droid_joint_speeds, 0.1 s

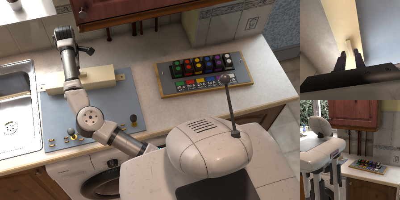R joints -53 104 89 56 78 99 94, 835 264 112, 0 -1 -100, -99 15 0, 25. Torso joints 615. Base. Camera -58 200 1252, 49 -14 -86, -30 -95 -1

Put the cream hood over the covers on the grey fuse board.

[0.02, -0.01, 0.01, -0.04, -0.01, 0.01, -0.03, 0.77, 0.000, 0.000, 0.000, 0.00]
